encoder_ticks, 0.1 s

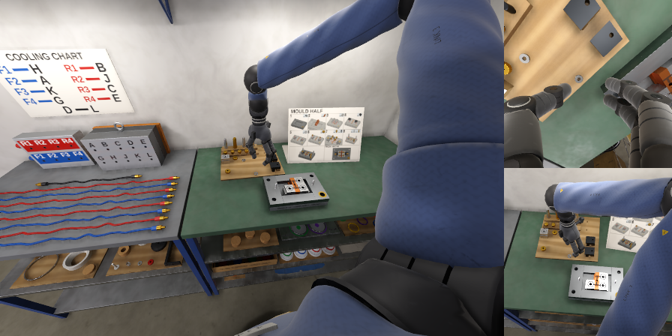R joints -45 139 32 111 -60 24 -55, 701 -378 117, -7 -3 -100, -91 -40 8, 53, tips 0 -39 176, 15 37 178, -15 37 178. Torso joints 665. Base. Head -27 40. Camera 132 -46 610, 68 -34 -65, -45 -89 0
1536,3634,2416,3310,1368,2325,1421,53,0,-39,176,15,37,178,-15,37,178,665,0,0,2048,1742,2503

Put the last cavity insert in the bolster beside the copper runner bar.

1494,3662,2464,3262,1350,2327,1319,53,0,-38,176,15,36,178,-15,38,178,664,0,0,2048,1742,2503
